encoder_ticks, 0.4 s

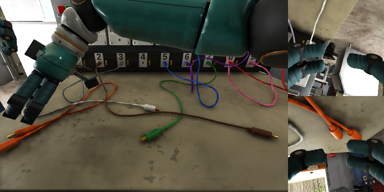R joints 87 9 -55 68 92 -75 -136, 396 227 40, -40 55 -74, -89 -42 17, 25, tips 0 -22 130, 12 21 131, -12 20 131. L joints 32 80 -6 132 50 -73 -15, 511 337 131, 67 0 -74, -27 93 -24, 26, tips 0 22 129, 12 -21 131, -12 -21 131. Torso joints 414. Base. Head 0 29. Camera 191 0 191, 88 0 -48, 0 -100 0
3036,2145,1424,2822,3097,1199,500,25,0,-22,130,12,21,131,-12,20,131,2411,2956,1984,3544,2614,1216,1877,26,0,22,129,12,-21,131,-12,-21,131,414,0,0,2048,2047,2374

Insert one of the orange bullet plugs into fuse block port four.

3032,2149,1425,2820,3098,1196,491,25,0,-22,130,12,21,131,-12,20,131,2411,2955,1984,3544,2614,1216,1877,26,0,22,129,12,-21,131,-12,-21,131,414,0,0,2048,2047,2373
